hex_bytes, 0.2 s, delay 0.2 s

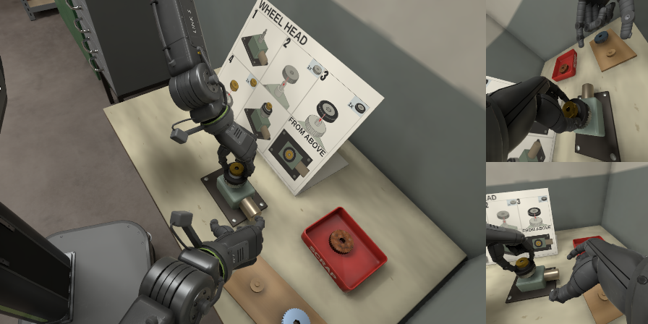R 36 515 224, -9 71 70, 99 0 13, 45, tips 12 -1 105, 13 79 105, 5 36 62, -9 34 55, -18 33 50. L 35 546 357, 0 100 0, -92 0 40, 22, tips 15 -16 104, 13 -63 105, 5 -37 57, -8 -33 51, -18 -33 46. Base. Camera 1458, 7 82 57, 100 -9 0

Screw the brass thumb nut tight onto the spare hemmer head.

8008008008008008006FC8008008008008008008008008008008008008008008007FD7FD8018E29306F5B637F28078008008008008007FE80F8007FF80C80B800810800800800
